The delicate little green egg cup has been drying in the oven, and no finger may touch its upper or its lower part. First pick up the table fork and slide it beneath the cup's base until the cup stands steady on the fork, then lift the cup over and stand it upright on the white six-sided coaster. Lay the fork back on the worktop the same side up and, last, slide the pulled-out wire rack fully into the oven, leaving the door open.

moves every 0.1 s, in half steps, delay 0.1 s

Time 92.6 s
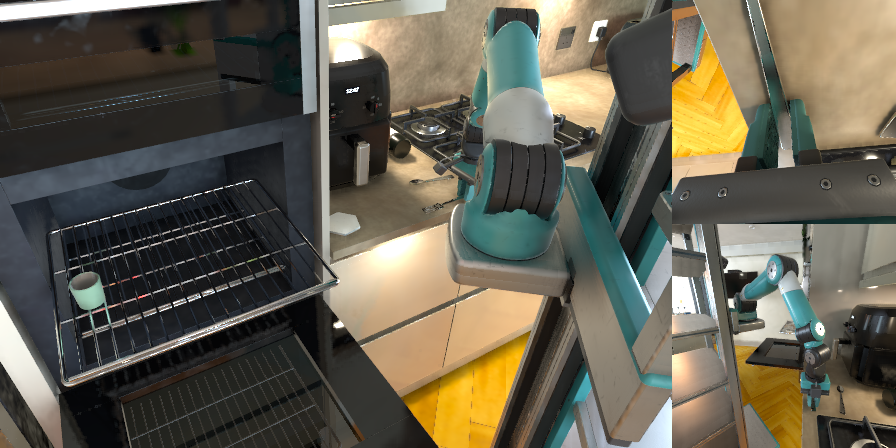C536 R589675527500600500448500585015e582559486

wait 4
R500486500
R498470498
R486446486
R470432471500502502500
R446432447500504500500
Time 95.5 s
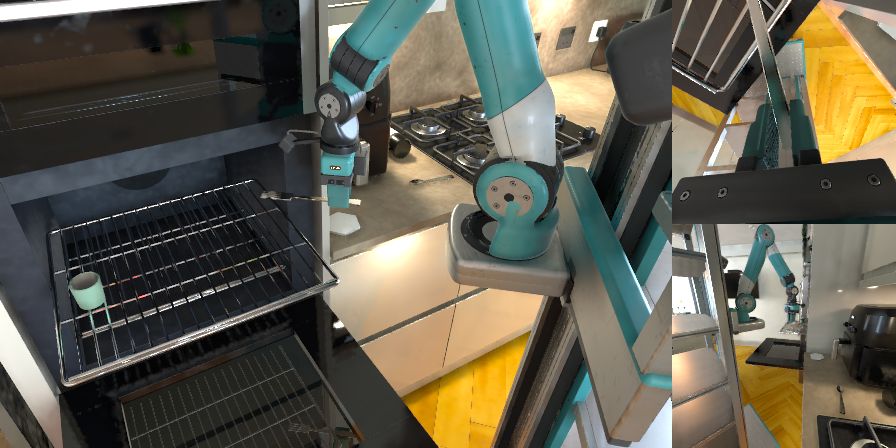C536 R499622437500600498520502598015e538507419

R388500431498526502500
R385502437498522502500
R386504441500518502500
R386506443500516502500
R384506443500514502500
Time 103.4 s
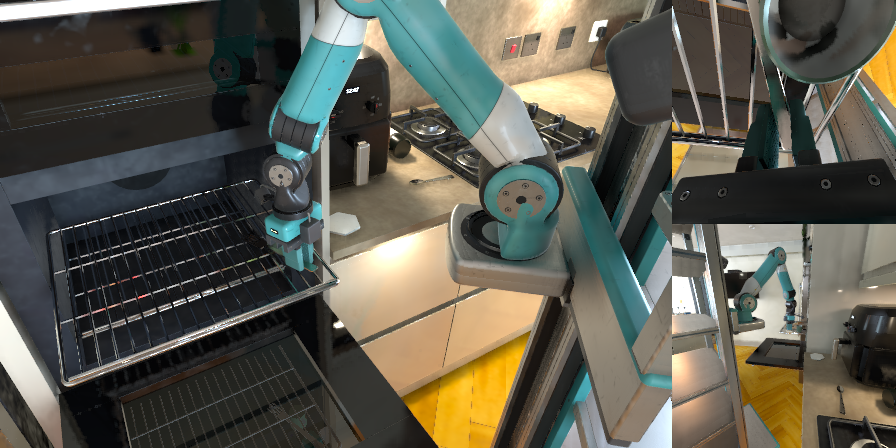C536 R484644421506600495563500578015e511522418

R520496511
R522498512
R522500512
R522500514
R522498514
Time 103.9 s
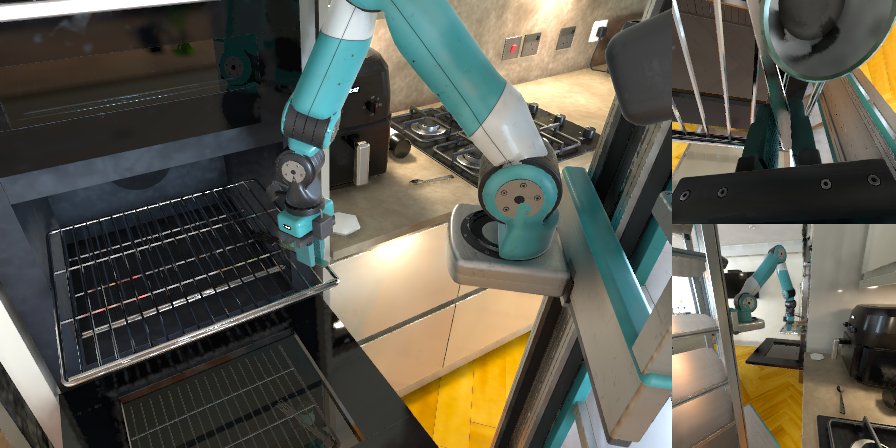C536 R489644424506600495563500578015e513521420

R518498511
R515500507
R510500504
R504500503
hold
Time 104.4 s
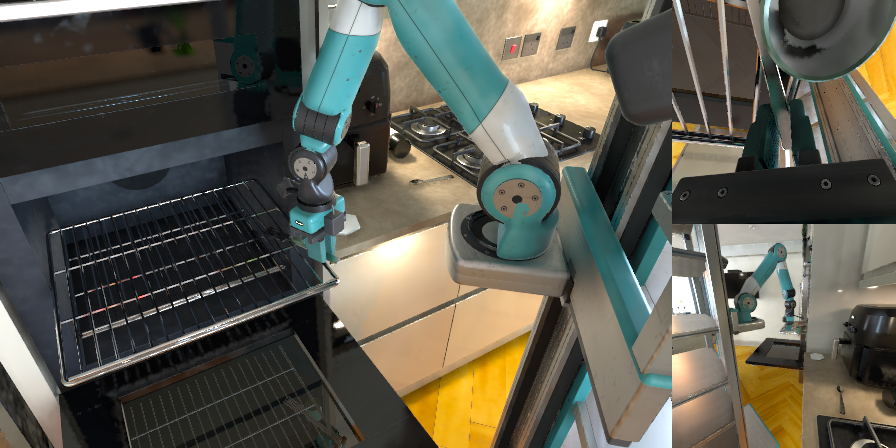C536 R494644427506600495563500578015e515520422

hold
hold
R492496497
R485490495502500502500
R483474495503500505500
R487456496505498505500
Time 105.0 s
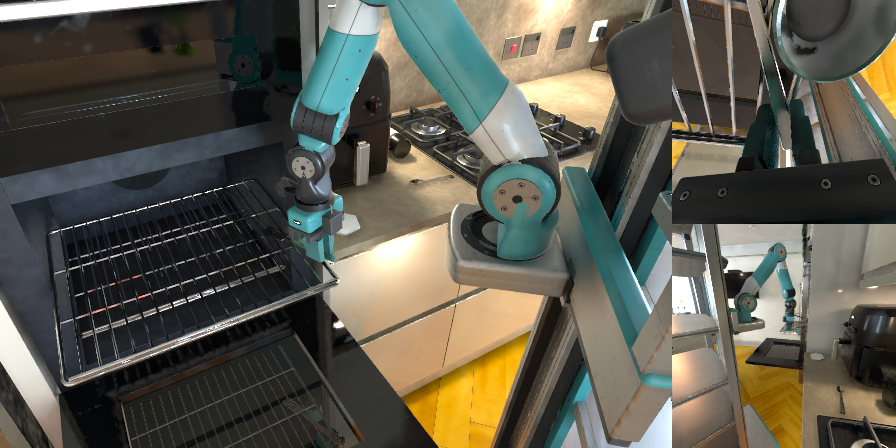C536 R492643426506600495563500578015e515520421

R494438499505496507500
R501432506505492509500
R518452523505480507500
R536484542502466500500
R549500559500456500500
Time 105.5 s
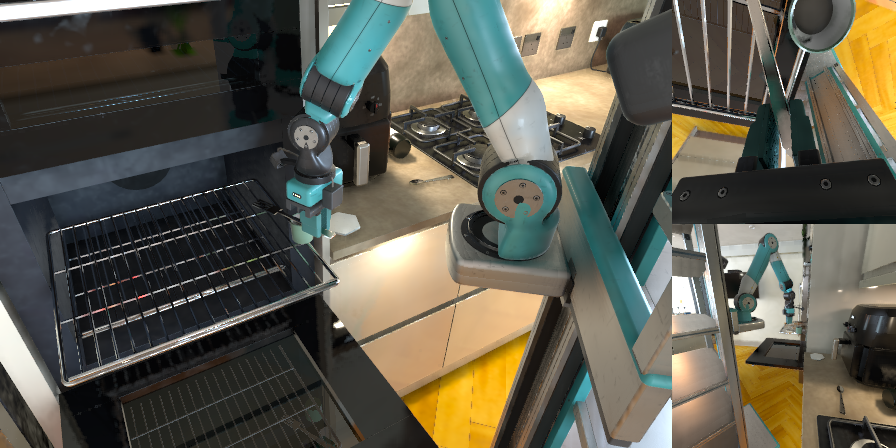C536 R493629429500600500553500585015e530510418

R556500564502452500500
R558500566502450500500
R560500569500446500500
R560500569500446500500
R560500567502446498500
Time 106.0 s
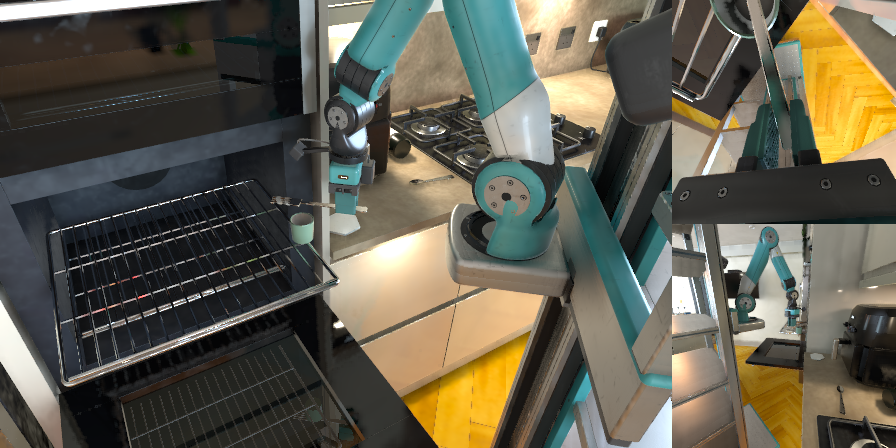C536 R507629446499600499514501599015e537509426

R558502566502446498500
R556502564502450500500
R551500559500454500500
R545502550500460500500
R531522535502470500500
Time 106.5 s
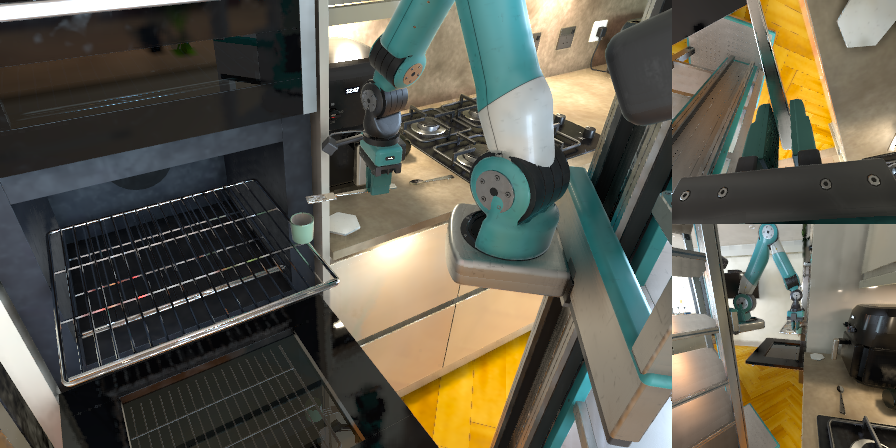C536 R524629465500600500462500593015e545510437

R518542523502480500500
R506558511
R500564502
R496564497500500500500
R495554495
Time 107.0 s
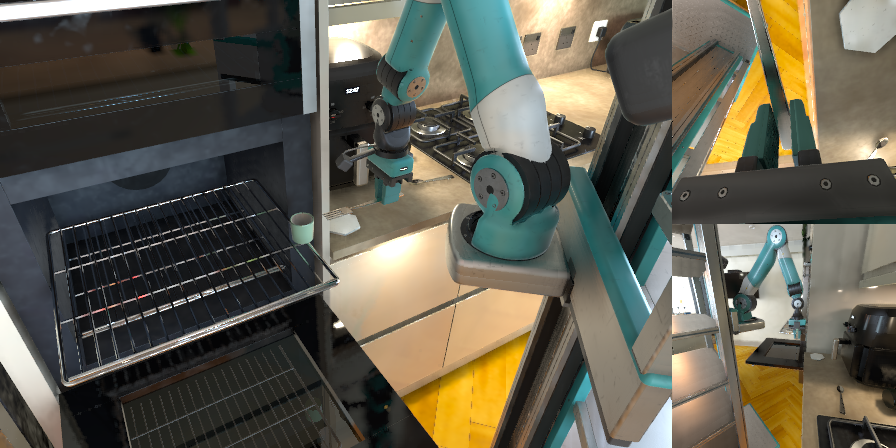C536 R527641469500600500451500587015e541517448

R485534492
R478512488
R474504486
R474500486
R476498486
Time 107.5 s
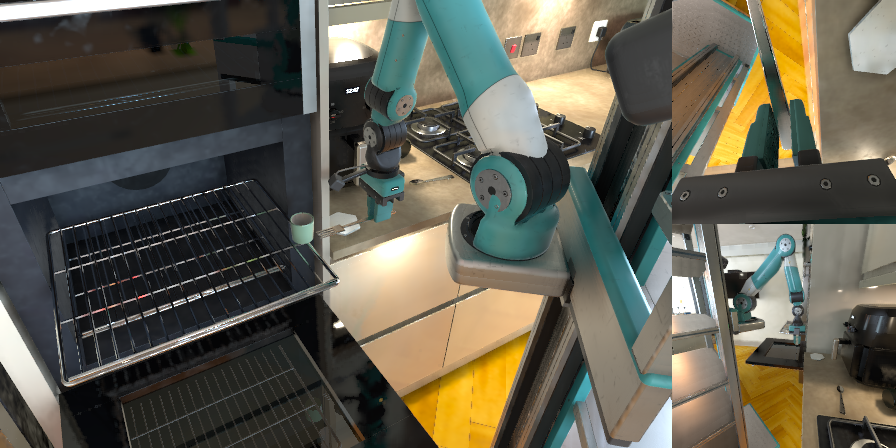C536 R522650466500600500451500587015e532523452

R482498489
R489500494
hold
hold
hold
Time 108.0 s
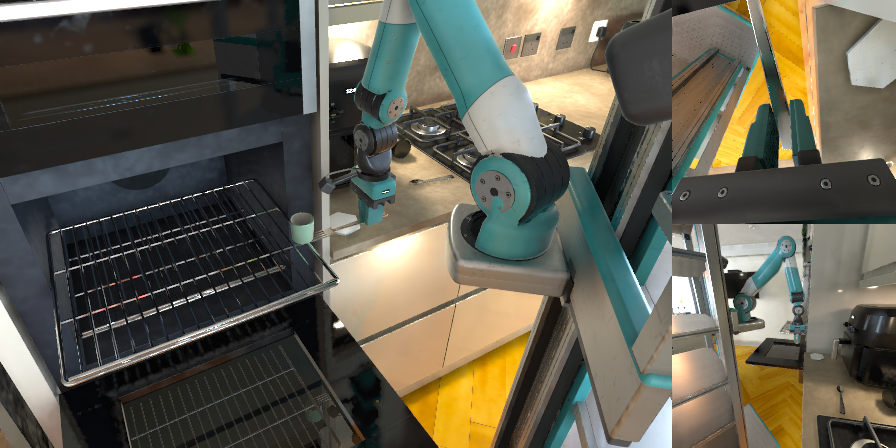C536 R519649464500600500451500587015e530523450

hold
R496498497
R494498497
R494500497
R494500497
R495498495
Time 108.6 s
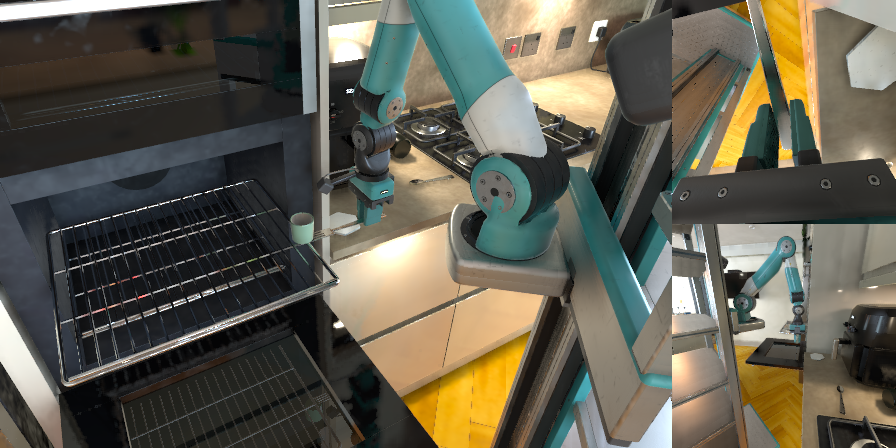C536 R518649464500600500451500587015e530523450

R495498495
R500500500
hold
hold
hold
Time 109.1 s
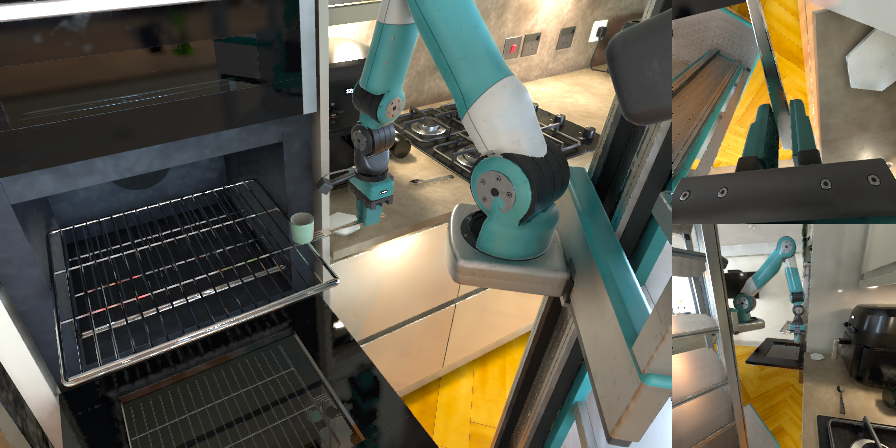C536 R518649464500600500451500587015e530523450

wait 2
R500494500
R502490500
R506492501498500500500
R508498503
R509500506
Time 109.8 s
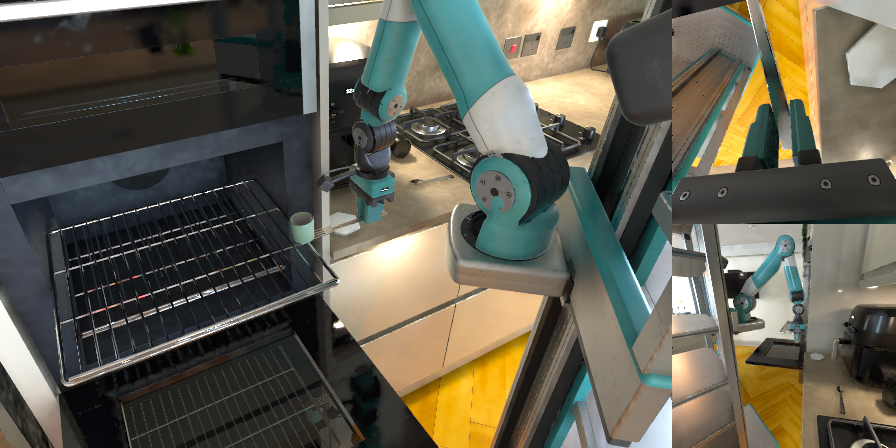C536 R519648464500600500451501587015e531522449

R511500506
R507502505
R502504502
R496504497
R491500494
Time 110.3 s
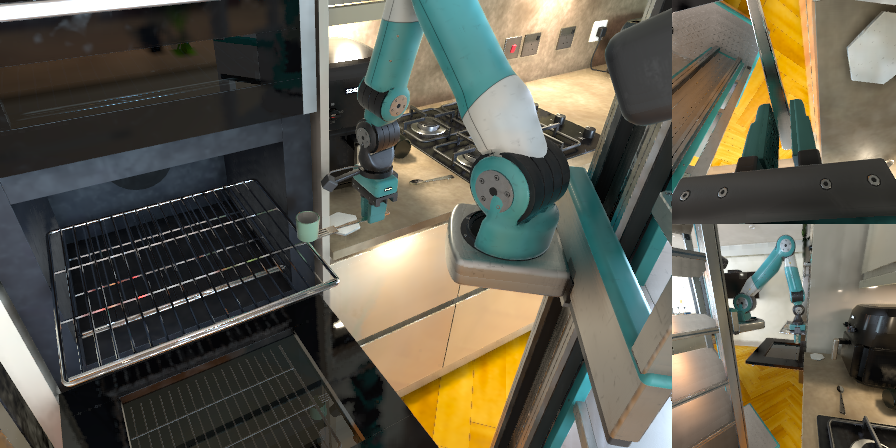C536 R520649465500600499451501587015e532523451

R489500492
R491498494
R494496497
R498494498
R504496501
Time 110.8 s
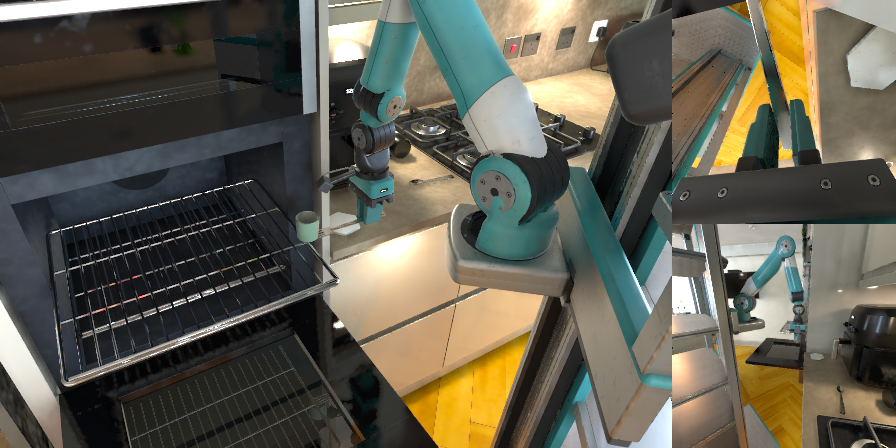C536 R518649464500600500451501587015e530523449

R508498503
R511498508
R511498506
R508502503
R502506500
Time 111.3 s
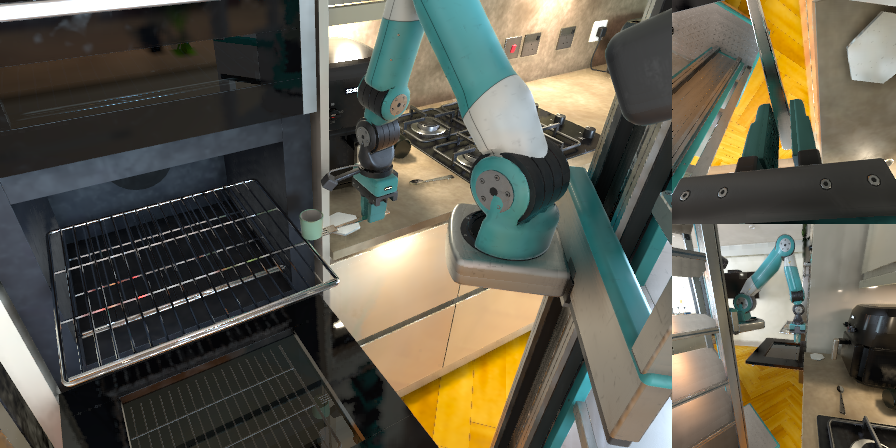C536 R521648465500600500451501587015e532522450

R494504497
R491500494
R489498494
R489498494
hold
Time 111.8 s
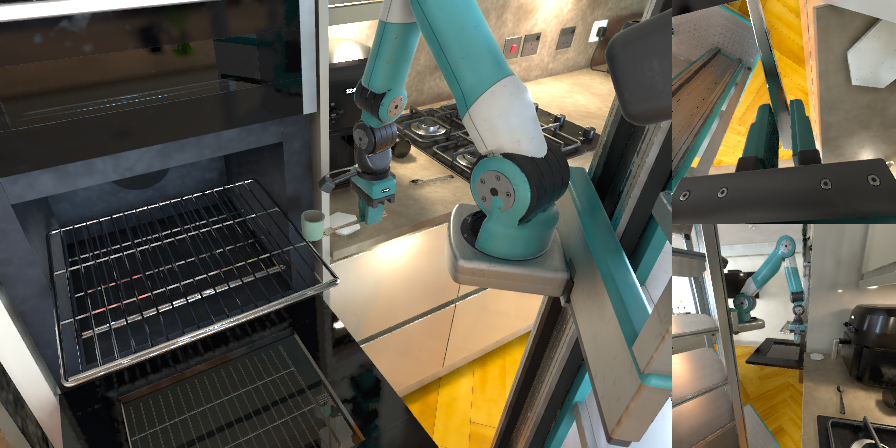C536 R518649464500600500451501587015e530523450

hold
R500494500
R500492500
R500494500
hold
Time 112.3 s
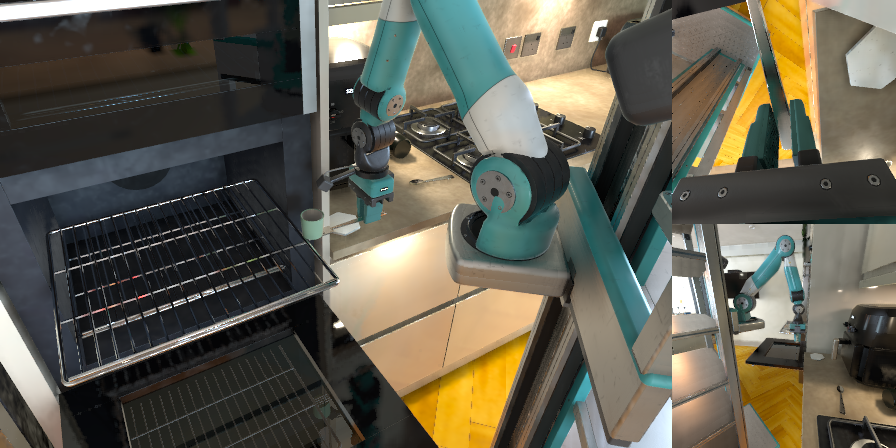C536 R518648464500600500451500587015e530522449

hold
R504496501
R511492506
R522492512
R532496517
R546504526
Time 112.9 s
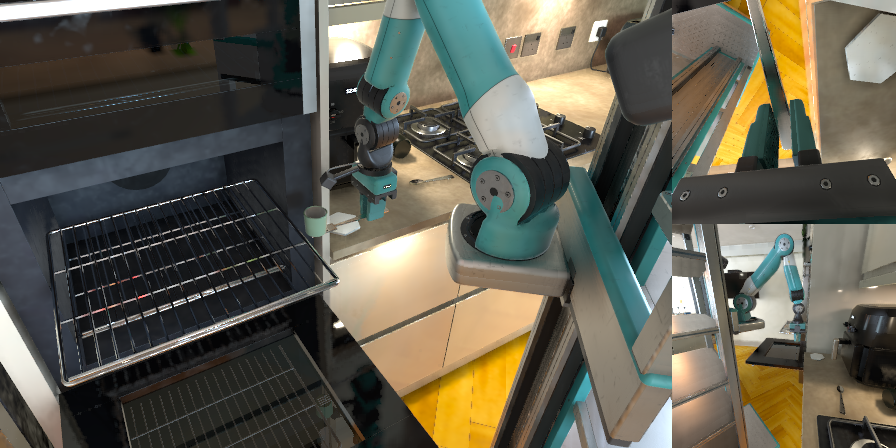C536 R521647465500600500451501587015e533521449

R555510533
R564514541
R568516545
R563520551500502500500
R557522558500506500500
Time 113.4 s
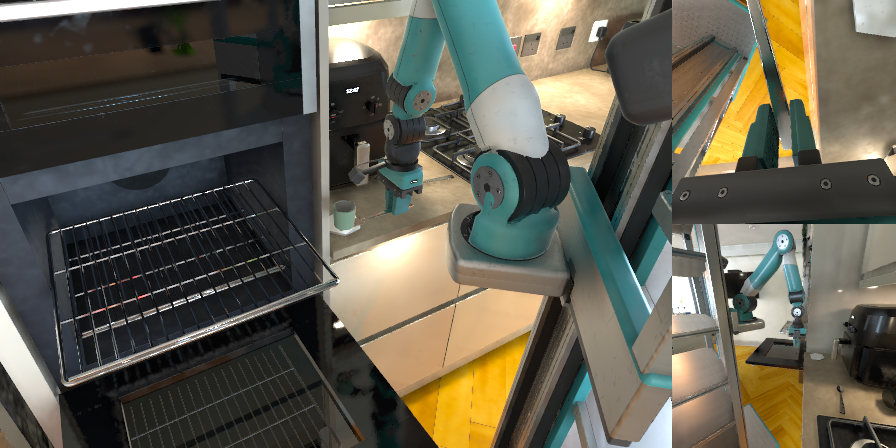C536 R538650476500600499451501587015e546525461

R544528566500508500500
R529530570502510500500
R516532576502512500500
R510532575500514500500
R505534572500514500500
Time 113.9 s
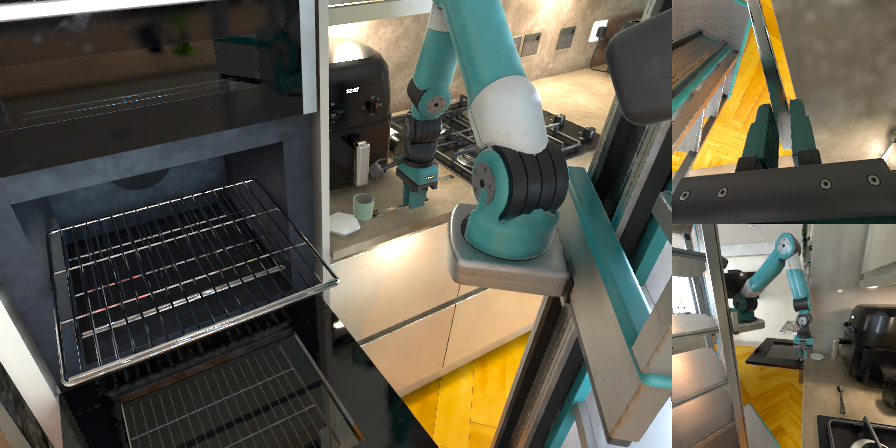C536 R547657493500600500458500591015e552533471

R504532561500510500500
R503532545502508500500
R502532527502504498500
R500524510502502498500
R500516502500500498500
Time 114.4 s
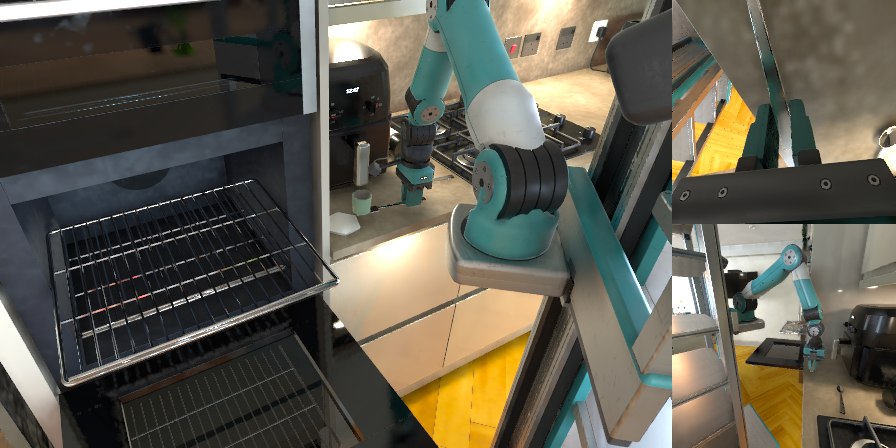C536 R548667507501600500467500594015e552544479

R500506500
hold
hold
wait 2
R500498498500500500500
R500496500503500496500
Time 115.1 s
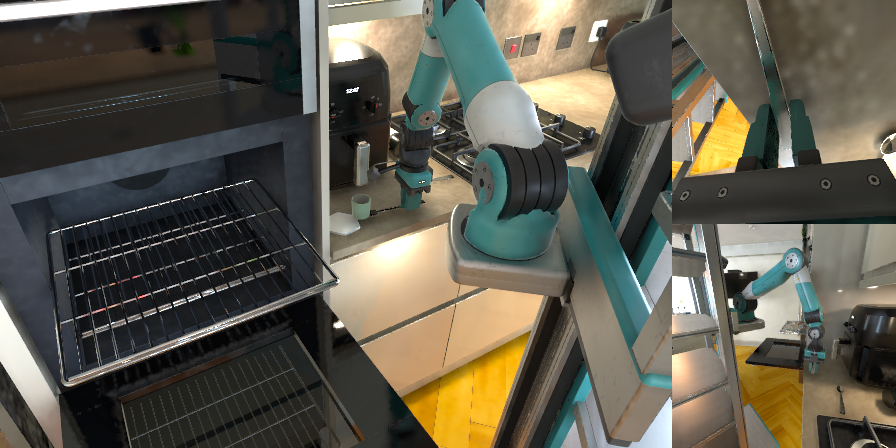C536 R548669508503600500467500594015e552546480

R498494500503500492500
R496492499504500490500
R498490500504500488500
R498490500504500490500
R498488498504500490500
